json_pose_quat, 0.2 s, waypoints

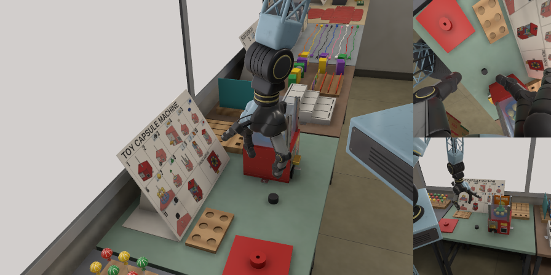R 400 305 210, 7 1 -100, 96 27 8, 75, tips 0 -58 176, 30 125 157, 0 41 178, -30 120 161. Camera -342 672 785, 82 -24 -52, -32 -94 -7
{"arm": {"position": [0.400, 0.305, 0.210], "rotation": [0.026, 0.606, 0.795, 0.027], "gripper": 0.075, "thumb": [0.000, -0.058, 0.176], "index": [0.030, 0.125, 0.157], "middle": [0.000, 0.041, 0.178], "ring": [-0.030, 0.120, 0.161]}}

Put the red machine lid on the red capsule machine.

{"arm": {"position": [0.369, 0.321, 0.190], "rotation": [0.019, 0.537, 0.843, 0.028], "gripper": 0.063, "thumb": [0.000, -0.048, 0.176], "index": [0.030, 0.124, 0.157], "middle": [0.000, 0.037, 0.178], "ring": [-0.030, 0.125, 0.157]}}
